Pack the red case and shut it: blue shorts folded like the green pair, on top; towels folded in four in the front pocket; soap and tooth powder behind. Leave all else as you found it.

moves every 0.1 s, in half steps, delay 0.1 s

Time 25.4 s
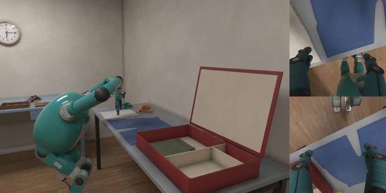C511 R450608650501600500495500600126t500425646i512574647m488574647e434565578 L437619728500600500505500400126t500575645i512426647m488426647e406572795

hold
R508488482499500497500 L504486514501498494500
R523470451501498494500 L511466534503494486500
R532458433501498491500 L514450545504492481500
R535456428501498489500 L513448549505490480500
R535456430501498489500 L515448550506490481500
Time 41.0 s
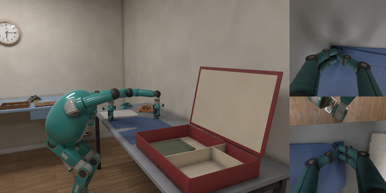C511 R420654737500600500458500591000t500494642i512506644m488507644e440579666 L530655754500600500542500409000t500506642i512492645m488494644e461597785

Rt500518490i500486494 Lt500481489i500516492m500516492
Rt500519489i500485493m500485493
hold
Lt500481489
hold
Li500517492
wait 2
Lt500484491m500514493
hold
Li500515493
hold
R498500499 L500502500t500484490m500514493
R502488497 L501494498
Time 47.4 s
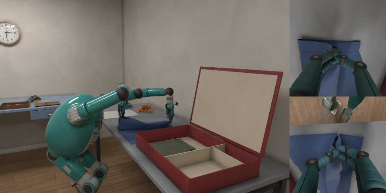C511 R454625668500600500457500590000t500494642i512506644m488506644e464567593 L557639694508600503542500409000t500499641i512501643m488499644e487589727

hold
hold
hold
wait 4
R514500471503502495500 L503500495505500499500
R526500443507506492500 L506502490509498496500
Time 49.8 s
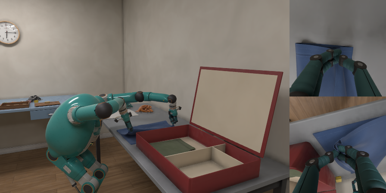C511 R477639617534592519472491596000t500494642i512506644m488506644e444580532 L563646682514593534547524415000t500498641i512501643m488501643e491592701

R514530464506504490500 L507512488505498499500t500493496i500505498m500507497
R513530466503504490500 L507514488506498501500t500498499i500501500m500502499
R513530466503504490500 L506514485506498501500t500504501i500496502m500498501
R514530464504504489500 L506512485505498499500t500507502i500495502m500496502
R512528468506504490500 L507510488505498499500i500495502
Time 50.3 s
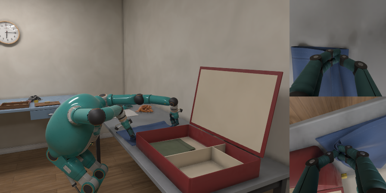C511 R481647607544587521475489596000t500494642i512506644m488506644e435587523 L565649679513591539549528417000t500501641i512499644m488498645e490596689

R506518481 L504506493i500495502
R502506492 Lt500506502m500497501
Li500494502m500496501
R500500500 Lt500506502
Lt500506502m500496502
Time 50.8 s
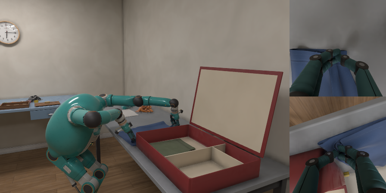C511 R482649605546586523475488596000t500494642i512506644m488506644e432588521 L565650678513591540549529418000t500502641i512499644m488498645e488597683

Li500494503m500496502
Lt500507502i500493503
Rt500517491i500486494m500487494 Lm500495502
Rt500513494i500489496m500490496 Lt500508503i500492503m500494502
Rt500511494i500491496m500491496 Lt500509502i500493501m500492501
Rt500508496i500494497m500494498 Lt500509502i500492501m500490501
Rt500499500i500501500m500501500 Li500494500
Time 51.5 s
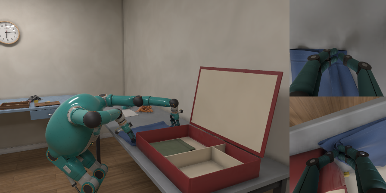C511 R482649605546586522475488596000t500494643i512506645m488507644e432588521 L565650678513591540549529418005t500512643i512490647m488490647e488597683

Rt500493503i500506502m500506502 Lt500503501m500496500
Rt500491503i500506502m500506502
Ri500506502m500505502 Lt500499501i500500499m500501500
Rt500497501i500502501 Lm500501500
Ri500501500m500501500 Li500501500
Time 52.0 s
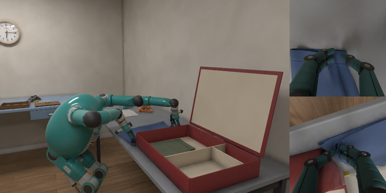C511 R482649605546586522475488596010t500486646i512513647m488513647e432588521 L565650678513591540549529418014t500516645i512485647m488485647e488597683

Rt500498500i500502500m500503500 Lt500502500i500498500m500498499
L501500498t500502500
R500498500m500502500 L501498498
Lt500499500i500500499m500499500
Rt500497500i500503500m500502500 Lt500502500i500498500m500498500
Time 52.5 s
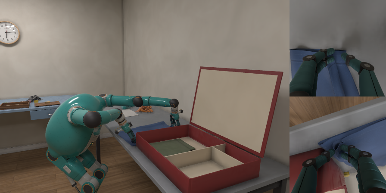C511 R482649605546586522475488596014t500484646i512515647m488515647e432588521 L565650678513591540549529418016t500517645i512484646m488484646e488597681

Rm500503500
hold
Rm500501500 Lm500499500
Rt500497500i500503500m500502500 Lt500503500i500497500m500497500
Rm500503500
Rm500502500 Lt500502500
hold
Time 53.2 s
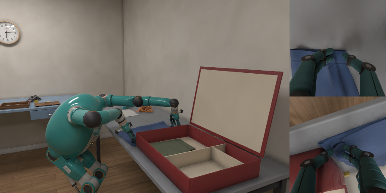C511 R482649605546586522475488596024t500479646i512520647m488520647e432588521 L565650678514591540549529418025t500522645i512480647m488480646e488597681

R500498500t500498500i500503500m500502500 L500498500t500502500i500497500m500497500
R496486502499500502500 L496488502497502501500
R494472503497498505500t500498500m500503500 L491476504493502500500t500503500i500497500m500497500
R490466506495496509500t500498500i500502500 L488470509491502499500t500504500i500496500m500496500
R490464506495496509500t500498500i500502500m500503500 L484470507490504501500
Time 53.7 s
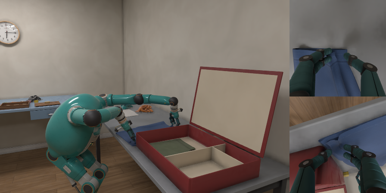C511 R480644606542588521475489596029t500476646i512523647m488523647e432585522 L564646678514592536548526416032t500525645i512476647m488476647e490593693

R489466503495498509500t500497500i500503500m500503500 L484470507488504500500t500504500i500496500m500496500
R490466506495496509500 L486468508488502500500i500497500m500497500
R495458518489492515500t500498500i500502500m500502500e527470529 L478462515486502501500
R501450531485488522500t500498500i500502500m500502500e547464547 L465452521480504502500
R503446539482484524500e557462562 L461446528478504501500
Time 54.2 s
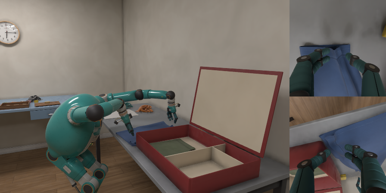C511 R478633609530594516470493595036t500473646i512526647m488526647e438578528 L558636681514596524545515412040t500529645i512472647m488472647e489586712

R502446540481484526500t500498500i500502500m500502500e556464567 L459446527478504501500
R502446540481484526500e553466572 L458446525479504504500
R501448538483484522500e544468571 L461450524479504504500
R501466526489490515500 L475466516487502502500
hold
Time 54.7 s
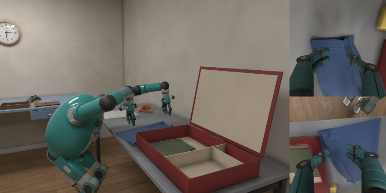C511 R478620619508600504458500591040t500471646i512528647m488528647e451570545 L548623687513599506542500409040t500529645i512472647m488472647e484581730

L499500497499500502500
R501502498500500500500
R500500500
L499500502
hold
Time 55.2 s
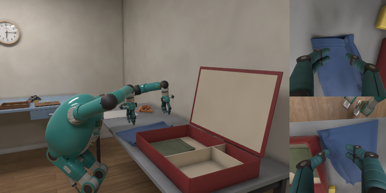C511 R478620619508600504457500590040t500471646i512528647m488528647e451570545 L548623687513599506542500409040t500529645i512472647m488472647e484581730

R511508504500498500500 L504508498499498502500
R537522516499492502500 L510524494498492503500
R558534528498488503500 L517538491497488505500
R564538532497486505500 L518542492496488507500
R564538530496486502500 L517540491496488507500
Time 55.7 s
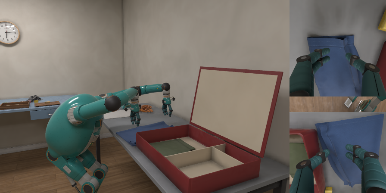C511 R488626623505600503450500587040t500471646i512528647m488528647e457574552 L551629686508600504549500413040t500529645i512472647m488472647e486584727

R562538529497486501500 L517538491496488507500
R561538530499486502500e528520551 L518538489494488506500
R563536531498486503500 L518540489494488506500
R563536531498486503500 L516540493496490507500
R562538529498486503500 L513536494497492505500
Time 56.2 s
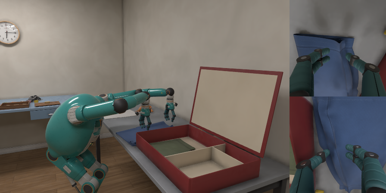C511 R505636632501600501439500580040t500471646i512528647m488528647e466581567 L555640683501600501558500419040t500529645i512472647m488472647e489590719

R549538523497490501500 L508532493499494502500
R525536512498494499500 L504530498
R505536503 L502526501500498500500
R500536500 L500524500
R500538500 L500526500
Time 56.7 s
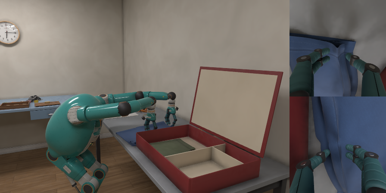C511 R512646635500600500435500576040t500471646i512528647m488528647e469588574 L556648682500600500561500421040t500529645i512472647m488472647e490594717

R500538500 L500526500
R500530500e499508495 L500520500
L500510500
hold
hold
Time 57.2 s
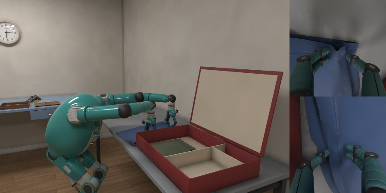C511 R512652635500600500435500576039t500471646i512527647m488528647e469590573 L556652682500600500561500420040t500529645i512472647m488472647e490596718

Ri500501500
Rt500503499i500498499m500498499 Lt500498500i500502500m500502500
Rt500507498i500495499m500495499 Lt500493499i500506499m500505499
Rt500510497i500492498m500493498 Lt500497500i500502500m500502500
Rt500509498i500492499m500493499 Lt500501500
R501502498t500511497i500489498m500490498 Lt500499500i500501500m500501500
Lt500500501i500501500m500501500
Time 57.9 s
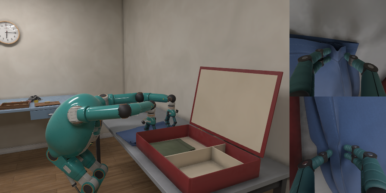C511 R512652635500600500435500576022t500481643i512520645m488521645e469590573 L556652682500600500561500420034t500526645i512475647m488475646e490596718

Rt500507499i500493499m500493499 Lt500499500
Rt500502501i500497500m500497500 Lt500491497i500508498m500508498
Rt500499502i500499501m500499501 Lt500497499i500502500m500501500
Rt500498502i500500501 Lt500491498i500506499m500506499
Rt500498501m500501501 Lt500488497i500509498m500509498
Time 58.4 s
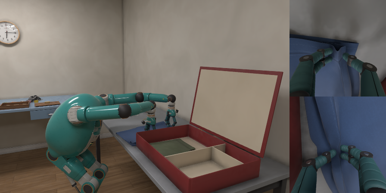C511 R512652635500600500435500576010t500487643i512514645m488515645e469590573 L556652682500600500561500420024t500520644i512480646m488479646e490596718

Rt500498501 Lt500491497i500507498m500507498
Rt500498501i500501501m500501501 Lt500494499i500506499m500506499
Rt500497501i500503501m500502501 Lt500500501i500502500m500501500
Rt500495501i500505501m500504501 Lt500502502i500500501m500499501
Rt500495501i500505501m500505501 Lt500503502
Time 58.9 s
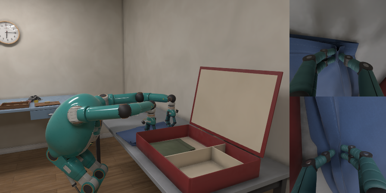C511 R512652634500600500435500576014t500484645i512515646m488515646e469590573 L556652682500600500561500420007t500511642i512487645m488487644e490596718

Rt500496501i500505501m500505501 Lt500503502i500499501m500498502
Ri500505501m500504501 Li500499501
Rt500501500i500501500m500501501 Lt500502501
Rt500503499i500498500m500499500 Lt500503500i500498500m500499500
Rt500507498i500495499m500496499 Lt500504501i500497501m500498501
Rt500510497i500492498m500493498 Lt500504501
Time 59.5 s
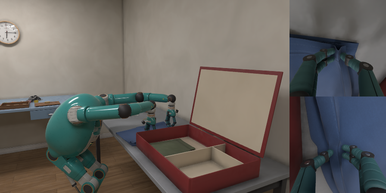C511 R512652635500600500435500576019t500482645i512517646m488518646e469590573 L556652682500600500561500420014t500516645i512485646m488484646e490596718

Rt500514494i500488496m500489496 Lt500501500i500500501m500500501
R500502500t500514494i500487496m500488496 L500502500i500501500m500501500
Rt500514494i500487495m500488496 Lt500497499i500503499m500503499
Rt500510496i500490496m500492497 Lt500489496i500509497m500510496
Rt500507497i500492497m500494498 Lt500481492i500514494m500515494
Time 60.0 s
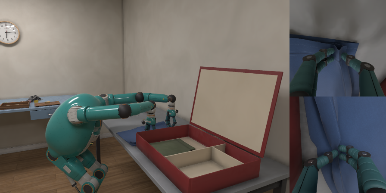C511 R512652635500600500435500576000t500493641i512509644m488509643e469590573 L556652682500600500561500420014t500516645i512485646m488485647e490596718

Rt500504499i500495499m500496500 Lt500482492i500514494m500515494
Rt500509496i500491497m500493498 Lt500485493i500513495m500513495
Rm500492497 Lt500486493m500512495
Rt500516491i500485493m500486494 Lt500483491i500515494m500514494
Rt500517491i500484493 Lt500482490i500516493m500515493
Rt500518490i500484492m500485493 Lt500481490m500516493
R500502500i500484493m500485493
Rt500518489i500483492 Li500516492
Lt500481489i500517492
Rt500519489m500484493 Lm500517492
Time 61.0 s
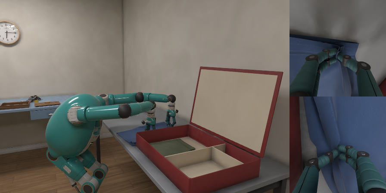C511 R512652635500600500435500576000t500494642i512507645m488507644e469590573 L556652682500600500561500420000t500507643i512492645m488493645e490596718

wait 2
R502492497498500496500 L505492496502502497500t500480489
R506482494496500495500 L507482492503504495500
R507476492494500494500 L507476492504504493500
R507476492494500494500 L508478493506502494500
R507478492494500494500 L508478493506502494500
R506480490493500496500 L508480491506504494500
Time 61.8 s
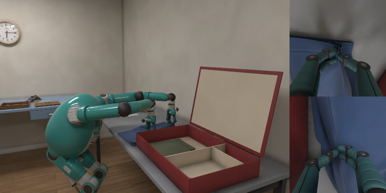C511 R513647633504600496435506576000t500494642i512507645m488507645e469586574 L558647681505600504559500419000t500507643i512491645m488492645e490593715

R509486484492500493500 L514486487507504492500
R514494480489500491500 L519494483508504493500
R516500477487500490500 L521500480510504494500
R516502477487500490500 L521502480511504493500
R513508482491500492500 L516508484508502493500
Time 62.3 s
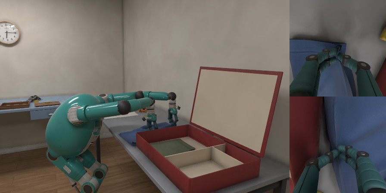C511 R517645628512598486436518575000t500494642i512507645m488507645e468584574 L562645676511599511555503417000t500507643i512491645m488492645e491592706

R506514490494500494500 L511514493506500497500
R503518495494500494500 L509518496507500500500
R503516495496500495500 L507518495508500498500
R504516493495500497500 L507518495506500497500
R504516493495500497500 L507516495505502499500
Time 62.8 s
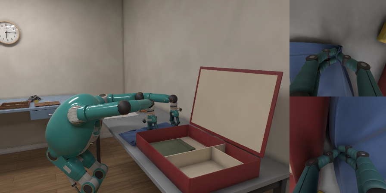C511 R519649625517597481438525574000t500494642i512507645m488507645e468585574 L565649674514597517555507417000t500507643i512491645m488493645e491594699

R502512497 L505510499
L503504499503500499500
hold
hold
R494500506508500507500 L497500505
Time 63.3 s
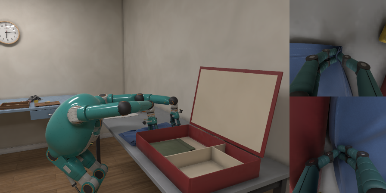C511 R519650625518596479438528573000t500494642i512507645m488507645e469586574 L566651673515597520555509417000t500507643i512491645m488493645e491595696

R488502514515500513500 L495500509
R485502519517502514500e501506494 L496502511
R485504519517500514500t500517491i500485493m500486493e502506497 L497502510t500482490i500516493m500515493
R490502513510500510500t500513494i500489495m500489495 L498500508t500486493i500513495m500512495
Rt500511495i500490496m500491496 L498498503t500488494i500512495m500511495
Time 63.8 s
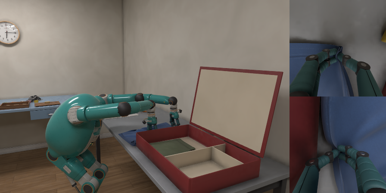C511 R516651629508599491436512576000t500494642i512507645m488507645e469588573 L565651675515597520555509417000t500507643i512491645m488493645e491595701

R498500503t500507497i500494497m500494498 Lt500492496i500508497m500507497
Rt500497501i500502500m500502501 Lt500502500i500499499m500498500
Rt500491502i500508501m500507501 Lt500508502i500494501m500493501
R499500502t500490503i500508502m500508502 Lt500509502i500492501m500492501
Rt500491502i500507501m500507501 L500498500t500509502m500493501
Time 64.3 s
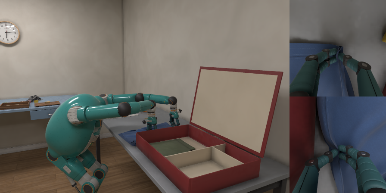C511 R516651630507599492436511576006t500488644i512511646m488511646e469588573 L564651675515597520555508417007t500512644i512488646m488489646e491595701

Rt500492502i500505501m500506501 Lt500506501i500495501m500494501
Rt500496500m500503500
Rt500499500i500502500 Lt500501500i500498500m500498500
R499500502
Rt500498500i500503500m500503500 Lt500502500i500497500m500497500
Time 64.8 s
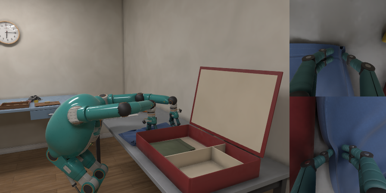C511 R516651630507599492436511576020t500480646i512518647m488518647e469588573 L564651675515597520555508417020t500519645i512482647m488482646e491595701

hold
R502498501 Lm500498500
hold
R499496502t500498500i500503500m500503500 L500498500t500503500i500497500m500497500
R492484502502502501500 L491486504497502501500
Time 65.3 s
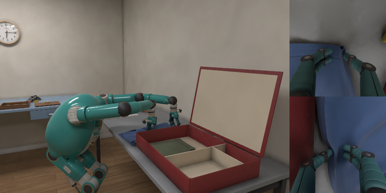C511 R516650630507599492436511576026t500478646i512521647m488521647e469587574 L564651675515597520555508417026t500522646i512479647m488479646e491595701

R487468502503504502500t500497500i500503500m500503500 L483472506495504501500t500504500i500496500m500496500
R487460502503504502500t500497500i500504500m500504500 L481466510495504501500t500503500i500497500m500497500
R486460504502504504500t500497500 L479468509495504504500t500504500i500496500m500496500
R486462504504506505500t500496500i500504500m500504500 L479468509495502504500t500504500i500496500m500496500
R484460500505506503500 L477466508494502503500i500496500
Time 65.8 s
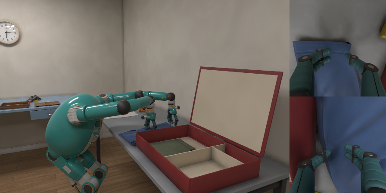C511 R512641631504600495439506579035t500473646i512526647m488526647e468583572 L559642677513598515552506415037t500528646i512474647m488473647e490590711

R473454494503508502500t500495500i500505500m500505500 L465456512495504501500t500504500i500496500m500496500
R462446490503512502500t500497500i500503500m500503500e484464475 L452444516497506501500i500496500m500496500
R457442487503514502500t500495500i500505500m500505500 L445436519497508501500t500504500i500496500m500495500
R456442484502514504500t500497500m500503500 L445436519495508501500t500503500i500497500
R456444484502514504500t500495500i500505500m500505500 L447438520495506501500t500505500i500495500m500496500
